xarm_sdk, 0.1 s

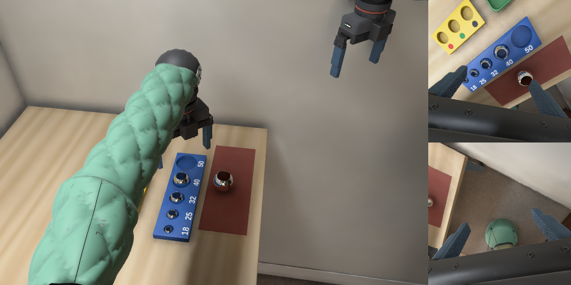R 830 -152 273, 0 0 -100, 0 -100 0, 110. L 898 257 134, 0 0 -100, 3 -100 0, 110. Camera 330 502 734, 64 -36 -68, -50 -87 0
right.set_servo_cartesian([829.7, -151.5, 273.1, 179.9, 0.1, 0.0])
right.set_gripper_position(850)
left.set_servo_cartesian([898.0, 256.9, 133.5, -179.8, -0.3, 1.5])
left.set_gripper_position(848)

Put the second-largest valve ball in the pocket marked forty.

right.set_servo_cartesian([829.9, -151.3, 273.1, 179.9, 0.1, 0.0])
left.set_servo_cartesian([889.2, 256.9, 147.4, -179.8, 0.0, 1.6])
left.set_gripper_position(850)
